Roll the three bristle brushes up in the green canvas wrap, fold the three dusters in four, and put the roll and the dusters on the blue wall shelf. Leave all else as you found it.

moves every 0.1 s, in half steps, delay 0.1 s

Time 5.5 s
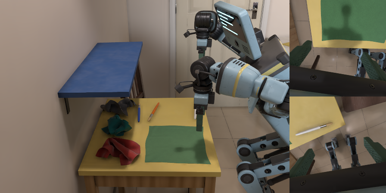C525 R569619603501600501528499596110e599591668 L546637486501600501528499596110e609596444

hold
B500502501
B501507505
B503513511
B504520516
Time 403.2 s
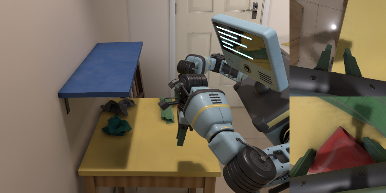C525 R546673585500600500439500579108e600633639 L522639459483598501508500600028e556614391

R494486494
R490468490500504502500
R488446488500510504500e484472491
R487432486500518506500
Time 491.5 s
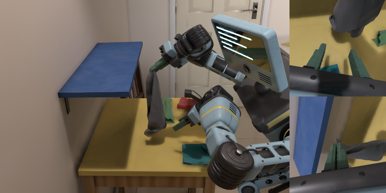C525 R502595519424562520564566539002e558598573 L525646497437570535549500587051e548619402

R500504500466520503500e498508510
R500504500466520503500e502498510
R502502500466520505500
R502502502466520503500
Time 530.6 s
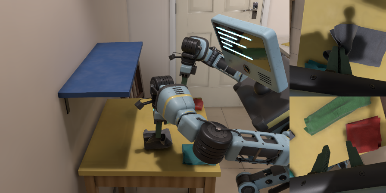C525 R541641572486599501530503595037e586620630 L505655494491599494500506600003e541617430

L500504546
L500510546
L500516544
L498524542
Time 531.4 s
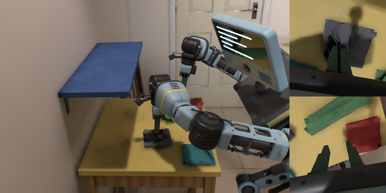C525 R541641572486599501530503595037e587620630 L505662511492599493500507600003e541619445

L499532516506500500500
L500524510
L500516508502500500500
L500508504
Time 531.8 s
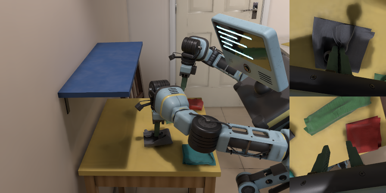C525 R541641572486599501530503595037e587620630 L505669515493600496500504600003e541624447

hold
hold
L500500500
L500500500500500500510
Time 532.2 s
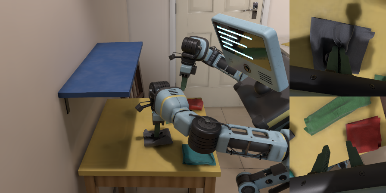C525 R541641572486599501530503595037e587620630 L505670515493600497500503600003e540624447

L500502504502500500506
L500504508504500500510
L502504512508500500500
L503504516510502498515
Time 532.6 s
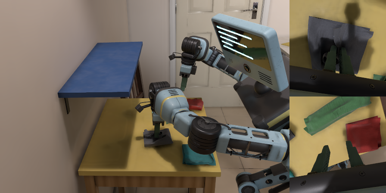C525 R541641572486599501530503595037e587620630 L505670517493600500500500600022e540625447

L503504520512502498500
L503504522512500500500
L501502524514500499500
L501502524514500499500
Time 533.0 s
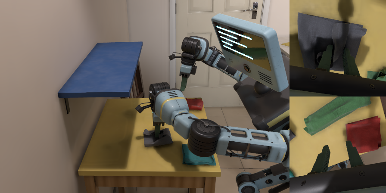C525 R541641572486599501530503595037e587620630 L506671521494600508501492600024e540627446

L501502522512500500500
L501500524512500500503
L501500524512500500500
L501500524512500500500
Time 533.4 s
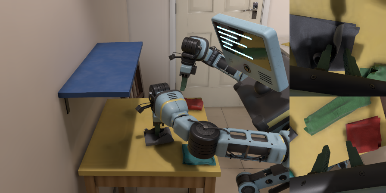C525 R541641572486599501530503595037e587620630 L506671526494598518501482598027e540629447

L503500524512502500500
L501500522512502500500
L501500520510500500500e500502500
L501500518508500500500
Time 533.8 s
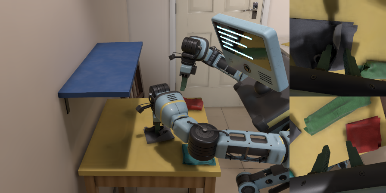C525 R541641572486599501530503595037e587620630 L506671531495596526501474596027e540631447

L501500514506500500500
L500500508
L500500504502500500500
hold
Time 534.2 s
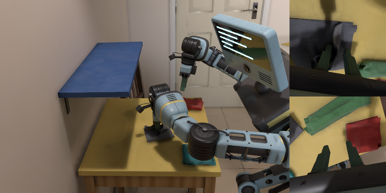C525 R541641572486599501530503595037e587620630 L506671533495596529501471596027e540631447

hold
hold
L500484502502500500500
L500468504504500502500
L502456502502500502500
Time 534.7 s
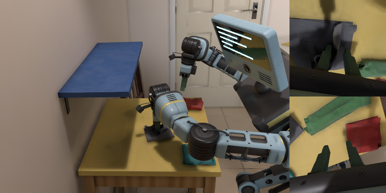C525 R541641572486599501530503595037e587620630 L506669533495595530501470595027e540630447

L502454492496500502496
L501458474488500502500
L500466454482498503500
L501476430480498501500e501468468
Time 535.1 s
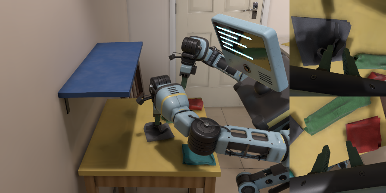C525 R541641572486599501530503595037e587620630 L507660530493597525502475597023e540624447

L503482416480498501497
L501488426484500501500
L500496446488500500500
L499500472
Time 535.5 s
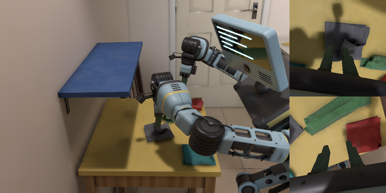C525 R541641572486599501530503595037e587620630 L507656514492599513501487599020e540620438

hold
hold
hold
hold
L498500500498506500500
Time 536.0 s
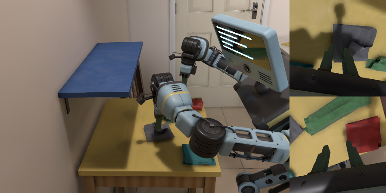C525 R541641572486599501530503595037e587620630 L507656512492599511501489599020e540620437

L496502500498512500497
L492504500500520502500
L488506502500526502495
L488510502498530502500
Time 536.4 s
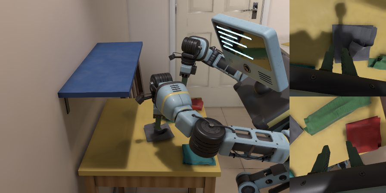C525 R541641572486599501530503595037e587620630 L506657512492599512512489599014e540621438

L488514504498532502500
L488520504498534504500
L488522504498534504496e498506506
L488522504498534502500
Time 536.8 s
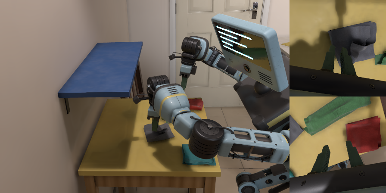C525 R541641572486599501530503595037e587620630 L503660513493599512533491594014e540623439

L490522504498534502500
L492526506498534504500
L490530506498534504500
L492530508500530504500
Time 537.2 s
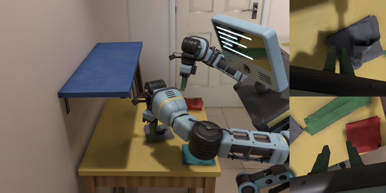C525 R541641572486599501530503595037e587620630 L501666514494599513558493581010e540626441

L494528508500524504503
L496522506500518502503
L496516504500512500497
L498508502500506500500
